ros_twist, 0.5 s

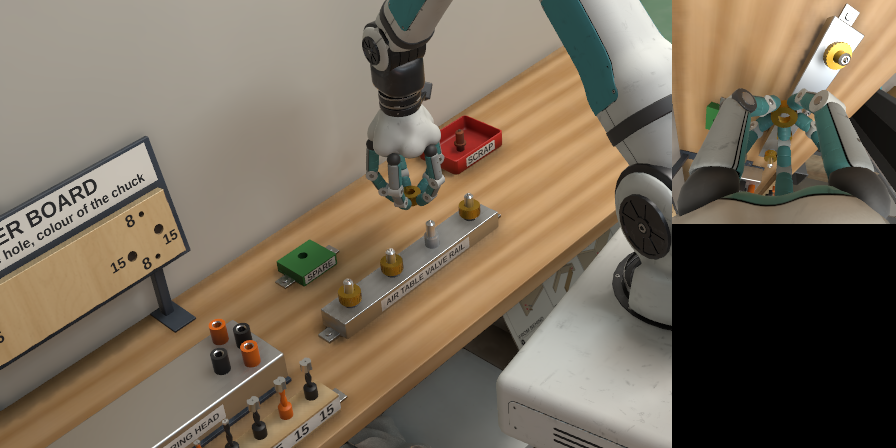R 562 -211 106, 0 -1 -100, -77 64 -1, 25, tips 0 -21 147, 20 -7 147, 12 17 146, -12 17 147, -20 -6 146. Camera -255 879 1065, 54 -60 -59, -80 -59 -12

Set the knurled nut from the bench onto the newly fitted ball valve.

twist: {linear: {x: -0.067, y: 0.017, z: -0.024}, angular: {x: 0.01, y: 0.00, z: 0.03}}
gripper: {position: 0.011}
thumb: {thumb_x: 0.000, thumb_y: 0.000, thumb_z: 0.000}
index: {index_x: 0.000, index_y: 0.000, index_z: 0.000}
middle: {middle_x: 0.000, middle_y: 0.000, middle_z: 0.000}
ring: {ring_x: 0.000, ring_y: 0.000, ring_z: 0.000}
little: {little_x: 0.000, little_y: 0.000, little_z: 0.000}
